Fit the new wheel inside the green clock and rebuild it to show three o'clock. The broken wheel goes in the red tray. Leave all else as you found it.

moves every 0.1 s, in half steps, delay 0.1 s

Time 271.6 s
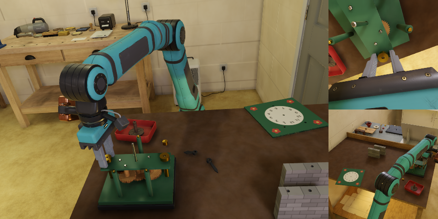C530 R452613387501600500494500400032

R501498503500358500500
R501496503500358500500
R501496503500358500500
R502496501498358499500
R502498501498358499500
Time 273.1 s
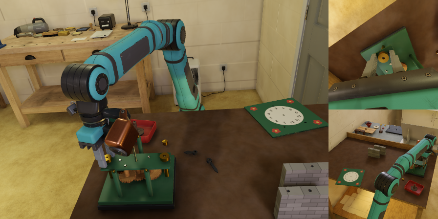C530 R452613387499600500514500599032

R501496503500358500483
R502496501501386498500
R501498503500430500500
hold
hold
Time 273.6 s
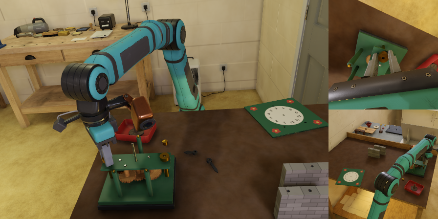C530 R452613386499600499446500584024

R501498503500528500500
R501498503500572500500
R501498503500614500500
R501498503500634500500
R501498503500640500500
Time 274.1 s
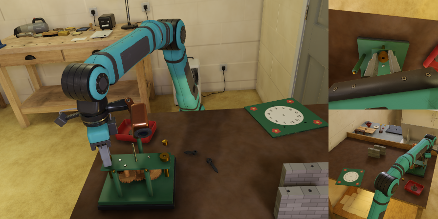C530 R452613387499600500504500600024

R501498503500642500500
R501498503500642500500
R502498501500642500500
R502498501500642500500
R502498501500642500500
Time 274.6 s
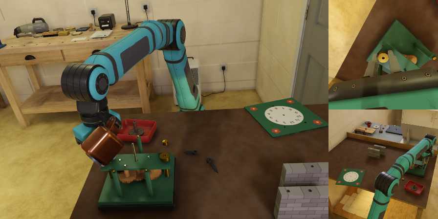C530 R452613387500600500582500557024

R502498501500642500500
R502498501500642500500
R502498501500642500500
R502498501500642500500
R502498501500642500500
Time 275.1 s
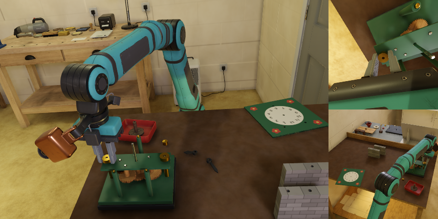C530 R452613387500600501592500460024

R500498500500642500500
R500498500500642500500
R500498500500642500500
R500498500500642500500
R499498502500642500500
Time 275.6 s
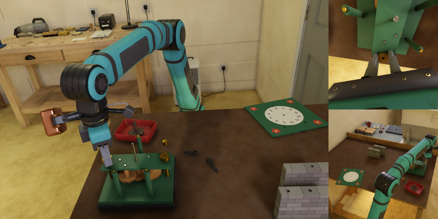C530 R452614387501600500515500401024

R499498502500642500500
R499498502500642500500
R499498502500642500500
R501498503500642500500
R501498503500642500500
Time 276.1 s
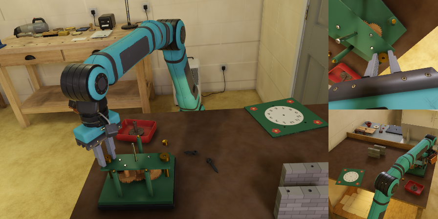C530 R452614386501600499423500436024

R501498503500642500500
R501498503500628500500
R501498503500588500500
hold
hold
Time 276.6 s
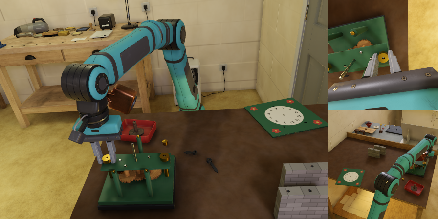C530 R452614386500600499400500508024

R501498503500504500500
hold
hold
R501498503500454500510
R501498503500408500507
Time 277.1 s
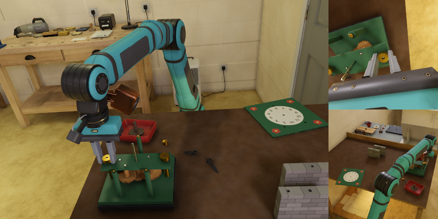C530 R452614386500600499400500506028

R501498503500370500500
R501496503500360500500
R502496501499356502500
R502496501499356502500
R502498501499356502500
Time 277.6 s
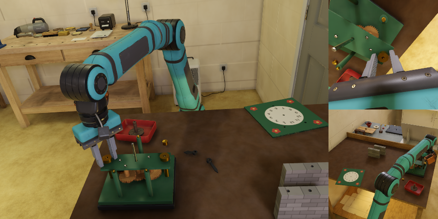C530 R452614386501600500439500421031

R501498503500356500500
R501498503500356500500
R501496503500356500500
R501496503499356502500
R501498503497356501500
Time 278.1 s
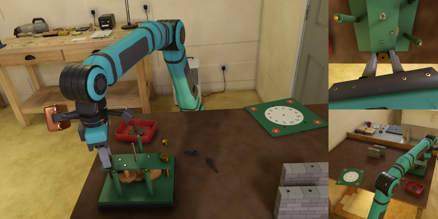C530 R452613387501600501537500407031

R501498503498356499500
R501498503498356499500
R502496501500356500500
R502496501500356500500
R502496501500356500500
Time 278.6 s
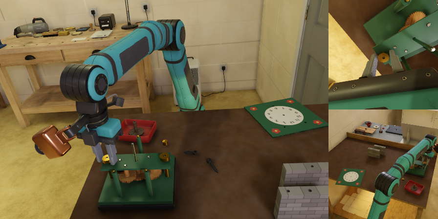C530 R452613387500600501599500484031

R501498503498356499500
R501498503498356499500
R501498503498358499500
R502498501500358500500
R502498501500356500500
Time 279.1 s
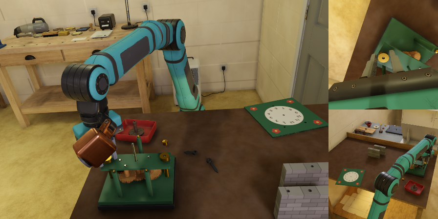C530 R452614387499600500565500576031

R501496503500356500500
R501496503501356498500
R501496503501360498483
R502498501502394501500
R502498501500438500500
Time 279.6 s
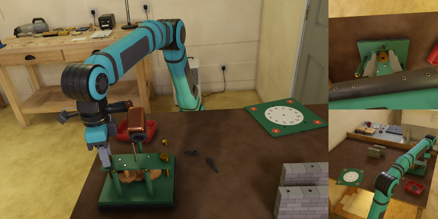C530 R452614387500600500472500596024

hold
R501498503500496500500
R501498503500536500500
R501498503500582500500
R501498503500620500500
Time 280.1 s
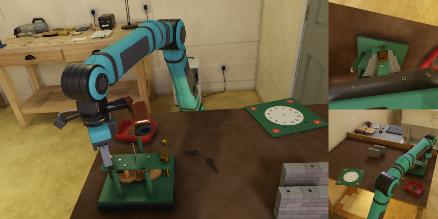C530 R452614387500600500478500598024

R501498503500638500500
R501498503500642500500
R502498501500642500500
R502498501500642500500
R502498501500644500500
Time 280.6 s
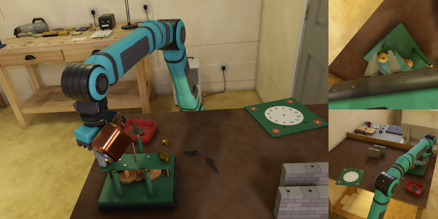C530 R452614387500600500570500571024

R502498501500644500500
R502498501500644500500
R502498501500644500500
R502498501500644500500
R502498501500644500500
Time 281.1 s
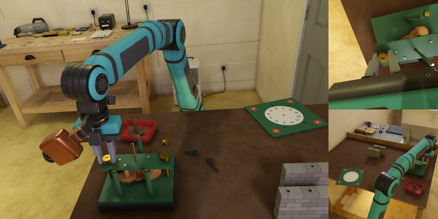C530 R452614387500600500594500466024

R500498500500644500500
R500498500500642500500
R500498500500642500500
R500498500500640500500
R500498500500630500500
